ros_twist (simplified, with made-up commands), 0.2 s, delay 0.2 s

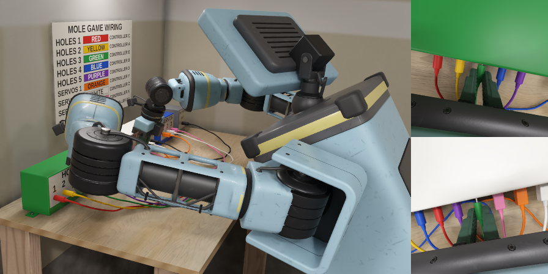R 674 -115 49, 28 4 -96, 15 -99 0, 11. L 629 182 48, 23 3 -97, 13 -99 1, 12. Base. Camera -98 927 506, 44 -85 -30, -88 -48 6

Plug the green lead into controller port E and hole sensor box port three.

right_twist: {linear: {x: 0.028, y: 0.005, z: -0.003}, angular: {x: 0.00, y: 0.00, z: 0.00}}
right_gripper: {position: 0.000}
left_twist: {linear: {x: 0.026, y: 0.004, z: 0.001}, angular: {x: 0.00, y: 0.00, z: 0.00}}
left_gripper: {position: 0.000}
cmd_vel: {linear: {x: -0.002, y: 0.000}, angular: {z: 0.00}}
